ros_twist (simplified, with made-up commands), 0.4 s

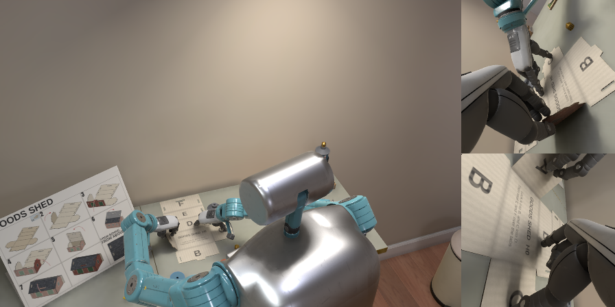R 550 -85 887, 27 -27 -92, 73 69 1, 71, tips 15 -11 121, 15 106 123, 6 44 75. L 564 79 937, 28 -19 -94, 5 98 -19, 10, tips 15 -28 125, 21 -51 125, 4 -54 126. Base. Camera -534 577 2300, 64 -44 -64, -55 -83 2

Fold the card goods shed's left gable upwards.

right_twist: {linear: {x: 0.000, y: 0.000, z: 0.000}, angular: {x: 0.00, y: 0.00, z: 0.00}}
right_gripper: {position: 0.057}
right_thumb: {thumb_x: 0.006, thumb_y: 0.000, thumb_z: 0.000}
right_index: {index_x: 0.002, index_y: -0.003, index_z: 0.000}
right_middle: {middle_x: 0.000, middle_y: 0.000, middle_z: 0.000}
left_twist: {linear: {x: -0.012, y: -0.040, z: 0.011}, angular: {x: 0.38, y: -0.10, z: -0.39}}
left_gripper: {position: 0.000}
left_thumb: {thumb_x: 0.003, thumb_y: -0.039, thumb_z: -0.010}
left_index: {index_x: -0.003, index_y: 0.018, index_z: -0.008}
left_middle: {middle_x: 0.000, middle_y: 0.003, middle_z: -0.005}
cmd_vel: {linear: {x: 0.000, y: 0.000}, angular: {z: 0.000}}
